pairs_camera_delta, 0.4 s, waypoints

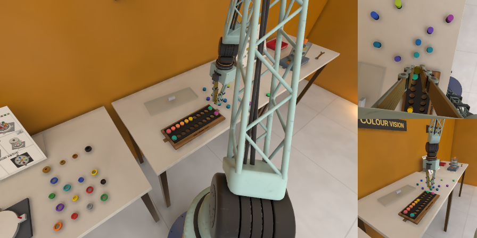R 237 -123 1033, 1 64 77, 58 62 -53, 23. Camera 1645, 0 -65 -76

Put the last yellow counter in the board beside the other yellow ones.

position x=-107 y=+56 z=-45 rotation rx=-0.9 ry=-0.6 rz=+0.5 grip=-23
